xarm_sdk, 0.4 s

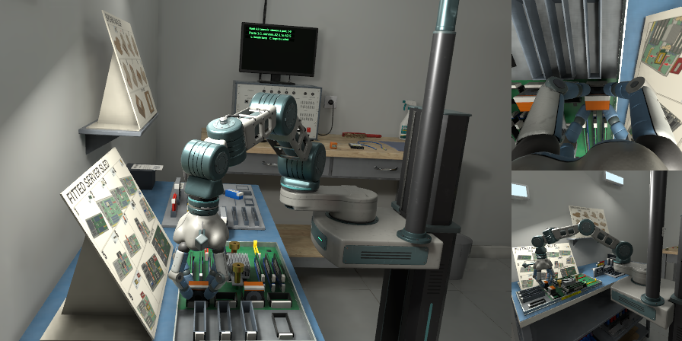R 507 413 44, 1 -1 -100, 70 -71 2, 37, tips 0 -28 156, 29 0 157, 0 28 157, -28 0 157. Base. Camera 513 1277 486, -12 -97 -22, -99 11 7
arm.set_servo_cartesian([506.5, 413.2, 44.4, 179.1, 0.1, 44.4])
arm.set_gripper_position(196)
arm.move_thumb(0.0, -28.4, 156.0)
arm.move_index(29.2, 0.0, 156.5)
arm.move_middle(0.0, 27.5, 156.9)
arm.move_ring(-27.9, 0.0, 156.5)
base.move(0.0, 0.0, 0.0)

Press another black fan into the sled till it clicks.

arm.set_servo_cartesian([506.5, 412.2, 44.4, 179.0, 0.3, 44.3])
arm.set_gripper_position(225)
arm.move_thumb(0.0, -32.0, 156.2)
arm.move_index(32.9, 0.0, 156.8)
arm.move_middle(0.0, 31.3, 157.1)
arm.move_ring(-31.6, 0.0, 156.7)
